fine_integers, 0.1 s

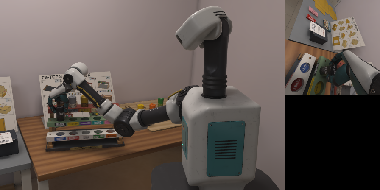R 589 -510 166, -3 -25 -97, 100 -6 -1, 32, tips 15 21 124, 24 67 125, 6 69 125, -10 42 56, -22 42 51. Base. Camera 240 714 612, -3 -96 -28, -100 2 4
58884,-51023,16614,21563,20374,-2842,3173,1494,2124,12425,2389,6714,12541,559,6878,12472,-991,4234,5613,-2174,4163,5080,0,0,0

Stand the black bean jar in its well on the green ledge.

58904,-51042,16091,21558,20378,-2843,1678,1611,3955,12016,2248,5720,12306,637,6247,12227,-1002,4253,5600,-2121,4123,5105,5,8,6
